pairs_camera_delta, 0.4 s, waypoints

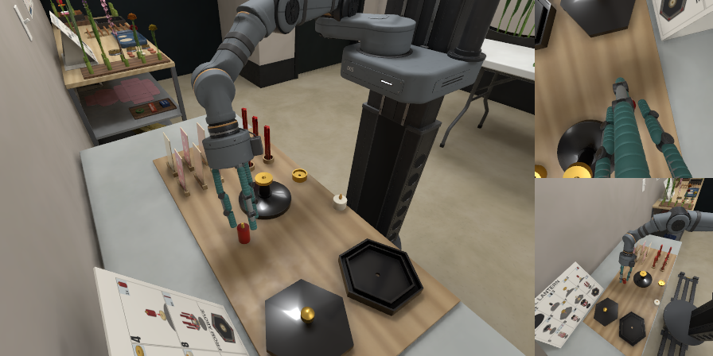R -48 94 677, 20 93 30, -51 36 -78, 50. Base. Camera 594, -3 -77 -63

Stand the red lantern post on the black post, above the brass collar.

position x=-12 y=-4 z=+8 rotation rx=+19.1 ry=-12.4 rz=+4.3
